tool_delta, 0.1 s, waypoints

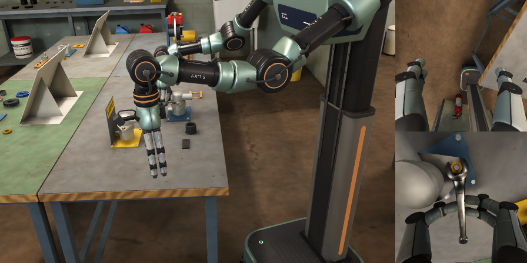R -175 678 1586, -1 100 -4, -33 -4 -94, 8, tips 0 -13 129, 12 12 130, -12 12 130. L -133 487 810, 0 100 0, -30 0 96, 126, tips 0 75 145, 12 -74 147, -12 -74 147. Base. Camera 745, -2 46 89, 100 4 0

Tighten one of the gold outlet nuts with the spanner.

R501503500500501492492t500510494i500489494m500489495 L500500500500500500500 B500500500
